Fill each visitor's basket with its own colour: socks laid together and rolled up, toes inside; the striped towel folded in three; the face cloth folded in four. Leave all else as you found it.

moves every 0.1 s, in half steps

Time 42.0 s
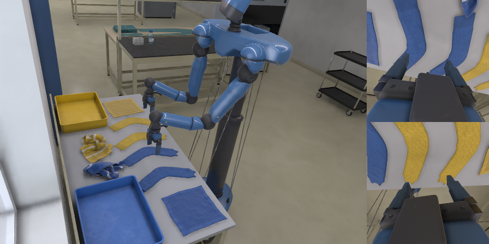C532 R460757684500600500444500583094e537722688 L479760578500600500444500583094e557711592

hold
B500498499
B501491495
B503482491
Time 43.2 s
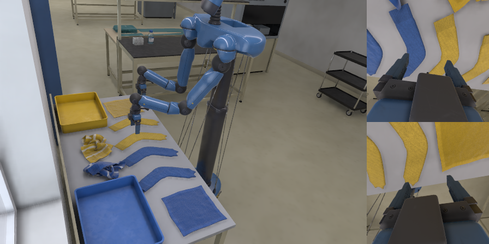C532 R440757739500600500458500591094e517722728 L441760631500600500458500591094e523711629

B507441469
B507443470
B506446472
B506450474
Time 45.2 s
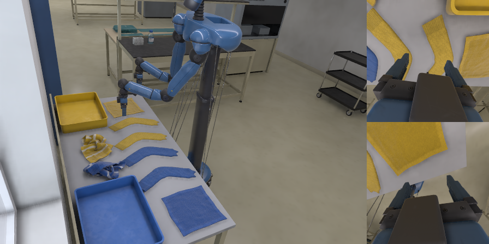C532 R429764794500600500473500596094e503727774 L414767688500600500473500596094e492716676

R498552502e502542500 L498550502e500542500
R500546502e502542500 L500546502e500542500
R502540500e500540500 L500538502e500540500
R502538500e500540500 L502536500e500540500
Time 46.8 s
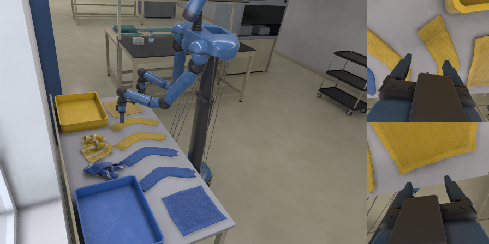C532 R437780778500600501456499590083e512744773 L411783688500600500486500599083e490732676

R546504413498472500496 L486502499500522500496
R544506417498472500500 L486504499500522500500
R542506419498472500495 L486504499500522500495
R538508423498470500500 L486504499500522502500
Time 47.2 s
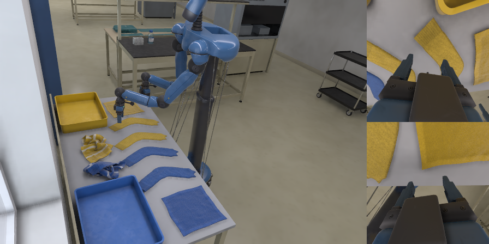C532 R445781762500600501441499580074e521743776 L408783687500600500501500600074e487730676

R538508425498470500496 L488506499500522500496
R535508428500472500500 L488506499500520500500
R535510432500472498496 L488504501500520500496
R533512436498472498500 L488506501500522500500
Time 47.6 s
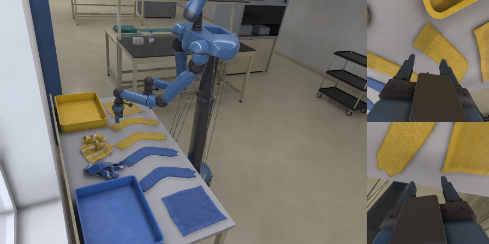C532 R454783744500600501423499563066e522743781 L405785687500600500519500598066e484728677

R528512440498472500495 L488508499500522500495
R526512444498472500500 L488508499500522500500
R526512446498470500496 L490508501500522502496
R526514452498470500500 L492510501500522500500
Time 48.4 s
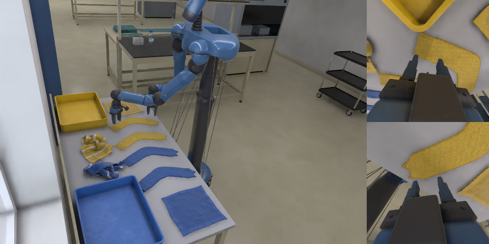C532 R465789724500600500403500525049e516743784 L400789687500600500550500587049e479724677

R516518471500478500500 L492514501502518500500
R514522473500484500500 L492520501500514502500
R512528477498488500497 L494528502500512502497
R510534479498490500500 L494534502500510500500
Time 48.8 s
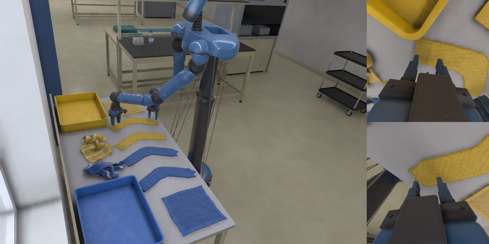C532 R468795718500600500401500513046e514744783 L399795688500600500559500581046e477722677

R509534483500490500500 L494536502500510500500
R507528488500492500500 L494530502500508500500
R505522492500494500500 L498522500500506500500
R502512496 L498510500
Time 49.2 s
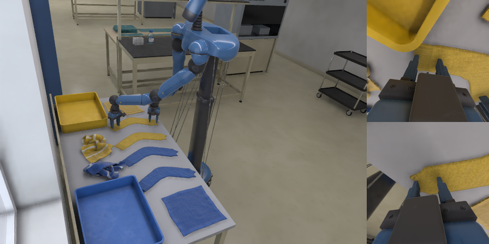C532 R469801715500600501400500507046e513744782 L398801688500600500564500577046e474719678

hold
hold
hold
R496506502 L502506502
R490510501 L502510502
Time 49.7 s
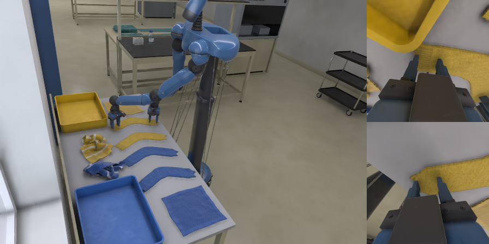C532 R469801716500600500400500507046e513744782 L398801688500600500564500577046e473719678

R492506499 L502506502
hold
R500500500
R500500500500500500497 L500500500500500500497
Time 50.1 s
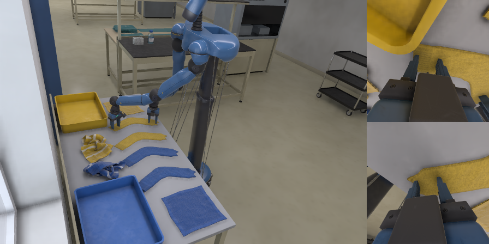C532 R468802716500600500400500507046e512744782 L398802688500600500564500577046e473719678

R500500500500500500496
R500500500500500500509 L500500500500500500509
hold
R500502500 L500502500
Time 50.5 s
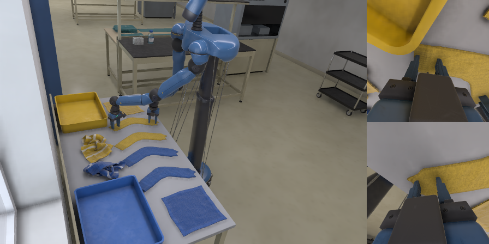C532 R467802716500600500400500507044e512744782 L398802688500600500564500577043e473719678

R500504500 L500504500
hold
hold
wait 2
R500504500 L500506500
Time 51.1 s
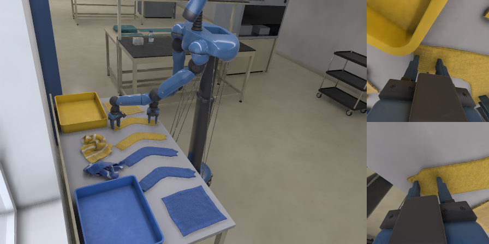C532 R467803716500600500400500507045e512744782 L398803688500600500564500577045e473718678

R500506500 L500508500
R500506500
hold
hold
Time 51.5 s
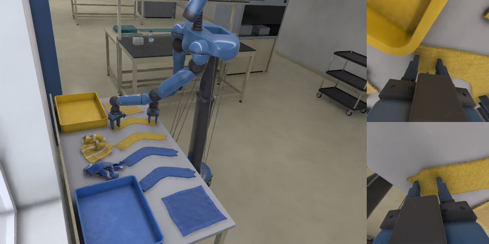C532 R468803716499600500400499507045e512744782 L398803688500600500564500577045e472718678

R500504500500500498494 L502506500500500500494
R500504500500500498490 L502504500500500500490
hold
hold
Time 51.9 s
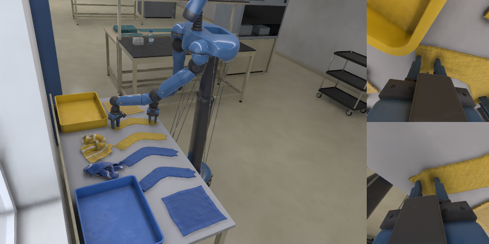C532 R467803715500600500400500507035e512744781 L398803688500600500564500577035e473718678

R500504502500500500497 L500504500500500500497
hold
hold
R502504502500500498495 L500504500500500498495
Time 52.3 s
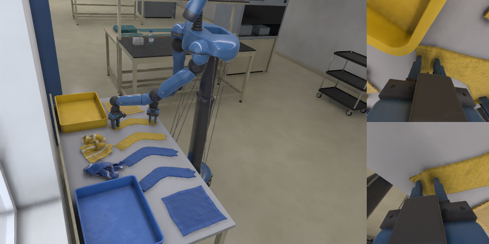C532 R467803715500600500400500507028e512744782 L398803688500600500564500577028e473718678

hold
hold
hold
R500504500500500500494 L502504498500500500494
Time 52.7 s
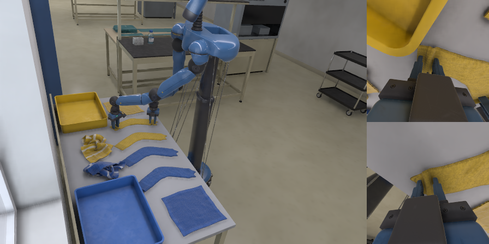C532 R467803716500600500400500507022e512744782 L398803688500600500564500577022e472718678

hold
hold
hold
R502504502500500500493 L500504500500500500493
hold
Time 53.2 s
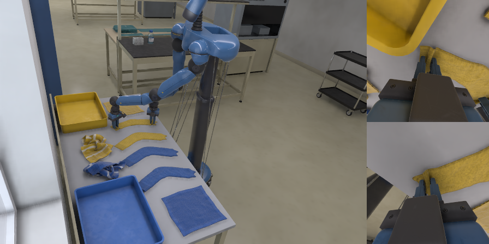C532 R467803716499600500400499507015e513744782 L398803688500600500564500577015e473718678

hold
R500504500502500498500
R500504500502500498495 L500504498500500500495
hold
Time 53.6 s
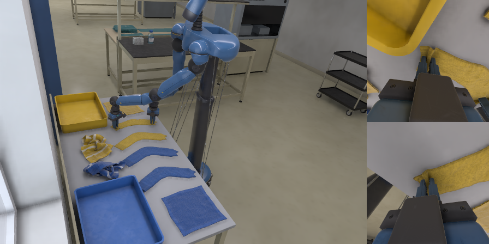C532 R467803715500600500400500507011e512744781 L398803688500600500564500577011e473718678

R502504502
hold
R502504502500500498495 L500504500500500500495
R502504502500500498495 L500504500500500500495
hold
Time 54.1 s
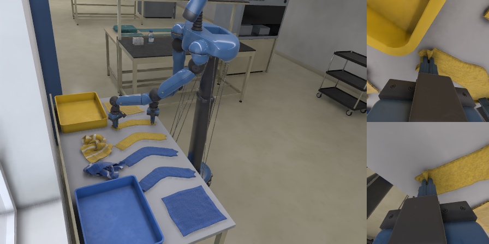C532 R467803716500600500400500508004e512744782 L398803688500600500564500577004e473718678

hold
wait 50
R498496502 L502496500
R494486502 L504488502
R490474499500500500500 L506474504
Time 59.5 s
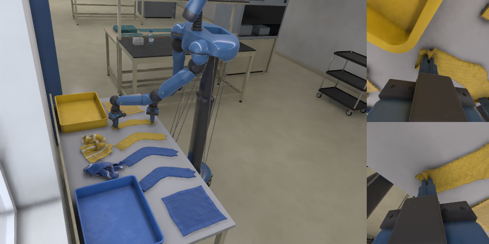C532 R466801716500600500400500508004e512744781 L398801689500600500564500577004e474719678

R490464497 L510464507
R492460495 L510460505
R494460496 L508462501
R496462496 L506462498
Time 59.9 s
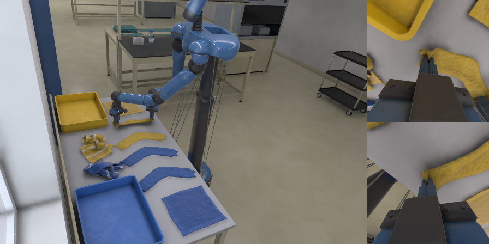C532 R465793715500600500400500507004e511744779 L400793689500600500564500577004e478723678

R496464496 L506464496
R498470494 L504468496
R500478496 L504478496
R500488498 L504490498
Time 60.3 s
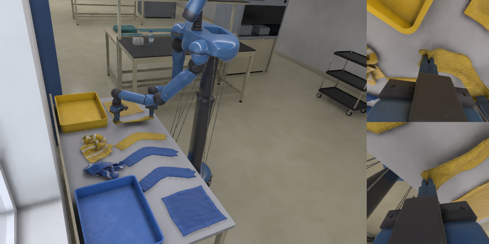C532 R464786714500600500400500508004e510744778 L401786689500600500564500577004e480725678

hold
L500500500
hold
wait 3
B500501500
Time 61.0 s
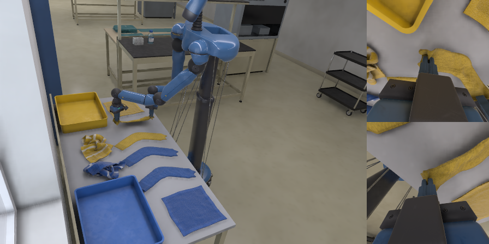C532 R464786714500600500400500508004e510744777 L401786689500600500564500577004e480725678

B499507503
B499519509
B498533514
R505498490 B497543518
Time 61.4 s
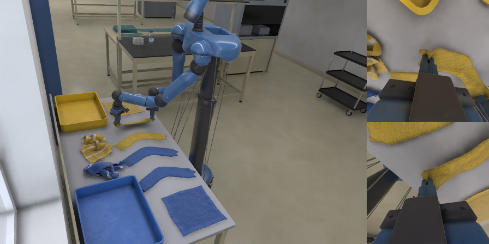C532 R467786707500600499400500505004e511744770 L404786680500600499562501579004e484725669

B495548521
B495548522
B496544519
B497535515
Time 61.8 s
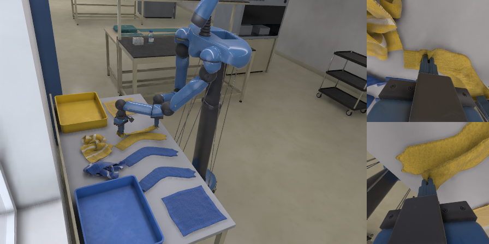C532 R478786678500600501400500498004e516744748 L417786646500600500556500583004e496725646

B498524511
B499510506
hold
hold
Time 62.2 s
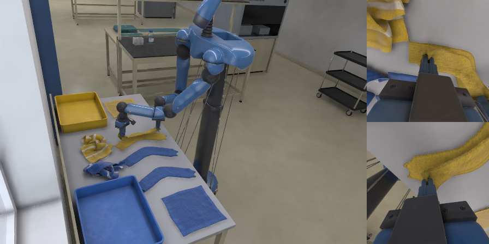C532 R480786673500600500400500497004e518744742 L420786641500600500555500584004e500725639

hold
hold
hold
B500500500
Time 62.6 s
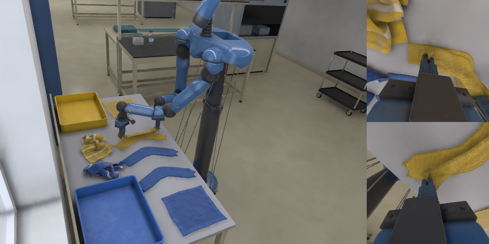C532 R480786674500600500400500497004e518744742 L420786642500600500555500583004e499725640

hold
hold
hold
R504508496 L502506494
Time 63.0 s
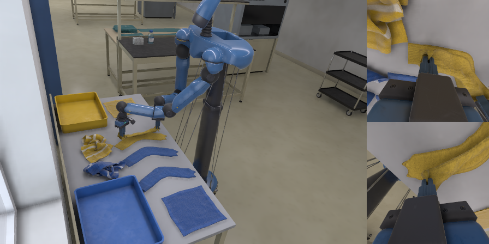C532 R480786674500600500400500497004e518744742 L419786642500600500555500583004e499725640

R509516487 L507516484
R512524479 L510524479
R512528479 L510528477
R509530483 L509530481
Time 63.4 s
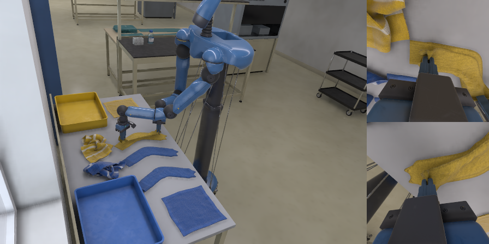C532 R482791671500600500400500497004e517744741 L421791638500600500555500583004e501726638

R505528486500502500500 L507530486
R501526492 L504526494
R498524496 L504524498
R496522498 L506522502
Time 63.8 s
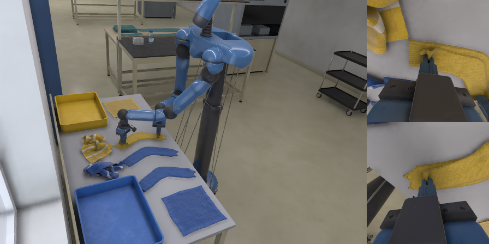C532 R482798669500600501400500498004e517744740 L422798636500600500555500583004e501727637

R494520498 L508522503
R494516498 L506516504
R496510498 L504510504
R498504498
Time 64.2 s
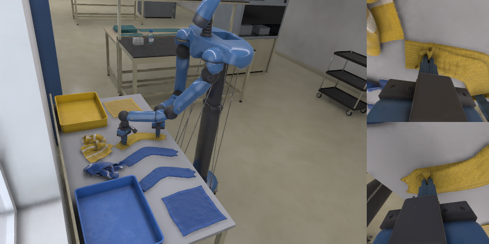C532 R481801668500600500400500498004e516744739 L424801637500600500555500583004e502727638

hold
R500500500
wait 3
R502500500 L500500498
R506500500500500500507 L498500496500500500507
R508500501 L495500492
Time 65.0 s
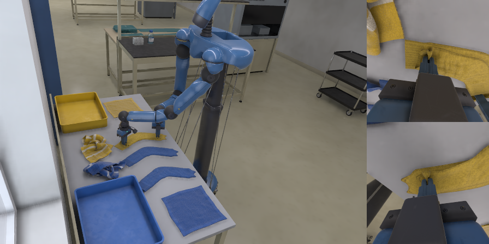C532 R482801668500600500400500498004e516744740 L423801637500600500555500583004e502727637

R510500501500500500515 L495500492500500500514
R510502501 L495500492
R510502501500498500522 L495500492500500500509
R510500501 L494500494
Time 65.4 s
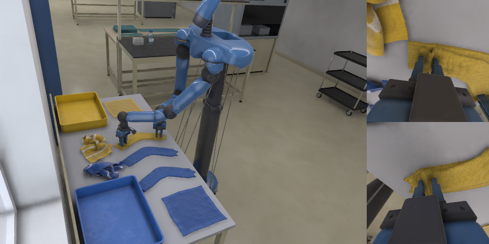C532 R484802668500600500400500497026e517744741 L422801635500600500555500583025e500726636

R508498499500500500507 L494500494500500500508
R506500498 L496500494
R506500500500500500508 L498500496500500500507
R506500500 L498500496
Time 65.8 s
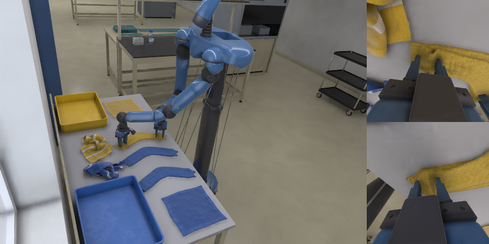C532 R485802668500600501400500497041e517744741 L421801634500600500555500583040e499725636

R504498500 L498498496500500500503
R502494500 L498494498
R502486500500500500503 L500488500
R502476500 L500476500
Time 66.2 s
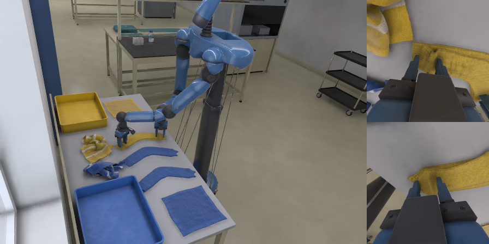C532 R486800668500600501400500497044e517744741 L421800633500600500555500583043e499725636

R502468500 L500466500
R500468500 L500468500
R500476500 L500478500
R500488500 L500488500
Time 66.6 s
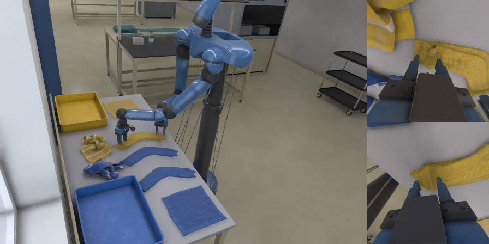C532 R486794668500600500400500497044e517744741 L421794633500600500555500583043e500726636

hold
hold
hold
R500494500 L500494500
R500480500e500482500 L500480500e502484498
